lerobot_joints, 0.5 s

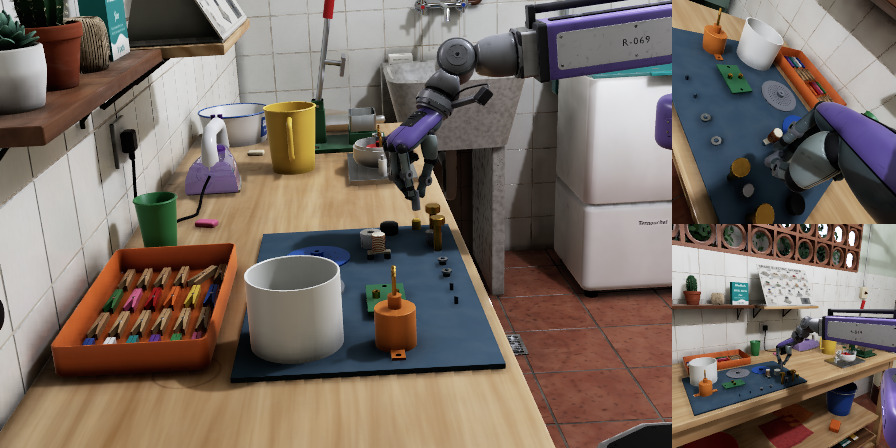R joints 31 85 10 27 -56 -39, 585 -215 109, 2 9 -100, 100 1 2, 5, tips 16 37 122, 23 60 122, 6 55 123, -8 28 65, -17 31 57. Torso joints 687. Base. Camera 1371 894 513, -47 -82 -32, -86 51 -6
{"j1.pos": 30.7, "j2.pos": 85.2, "j3.pos": 9.7, "j4.pos": 27.3, "j5.pos": -56.3, "j6.pos": -39.3, "grip.pos": 5, "thumb_x.pos": 15.6, "thumb_y.pos": 37.5, "thumb_z.pos": 121.6, "index_x.pos": 23.0, "index_y.pos": 59.6, "index_z.pos": 122.1, "middle_x.pos": 6.3, "middle_y.pos": 55.3, "middle_z.pos": 123.2, "ring_x.pos": -7.8, "ring_y.pos": 28.5, "ring_z.pos": 64.8, "little_x.pos": -16.7, "little_y.pos": 31.3, "little_z.pos": 57.0, "t1.pos": 686.6, "forward.pos": 0.0, "left.pos": 0.0, "turn_left.pos": 0.0}

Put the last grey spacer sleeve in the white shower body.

{"j1.pos": 43.6, "j2.pos": 86.3, "j3.pos": 20.7, "j4.pos": 27.8, "j5.pos": -57.4, "j6.pos": -40.4, "grip.pos": 0, "thumb_x.pos": 14.8, "thumb_y.pos": 46.5, "thumb_z.pos": 118.5, "index_x.pos": 23.2, "index_y.pos": 57.4, "index_z.pos": 121.7, "middle_x.pos": 5.9, "middle_y.pos": 48.4, "middle_z.pos": 120.1, "ring_x.pos": -8.0, "ring_y.pos": 28.5, "ring_z.pos": 63.3, "little_x.pos": -16.3, "little_y.pos": 31.3, "little_z.pos": 57.8, "t1.pos": 686.6, "forward.pos": -0.1, "left.pos": 0.0, "turn_left.pos": 0.0}
